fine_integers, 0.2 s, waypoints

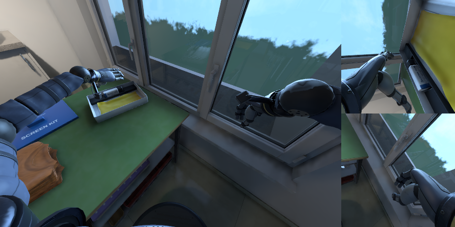R 460 -211 152, 0 0 -100, 100 0 0, 22, tips 15 28 124, 23 66 125, 6 66 126, -10 40 66, -22 39 59. L 712 466 96, 51 48 -71, -71 71 -3, 96, tips 15 32 111, 21 -128 108, 4 -131 111, -13 -131 105, -31 -125 83. Base. Camera 130 11 501, 68 10 -72, 14 -99 0
46006,-21079,15234,-22236,-22176,-37,2227,1522,2840,12401,2322,6561,12491,640,6573,12569,-985,4018,6585,-2161,3893,5944,71216,46575,9558,-9281,22014,3435,9600,1538,3158,11124,2088,-12847,10830,427,-13115,11055,-1253,-13146,10469,-3137,-12514,8327,0,0,0

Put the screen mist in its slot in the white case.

46009,-21088,15229,-22198,-22197,-63,2272,1508,2742,12465,2397,6630,12541,646,6608,12580,-990,4011,6579,-2141,3894,5947,71219,46580,9553,-9282,22013,3434,9600,1498,3637,10569,2076,-12984,10699,427,-13085,10822,-1260,-13101,10431,-3124,-12524,8343,2,0,0
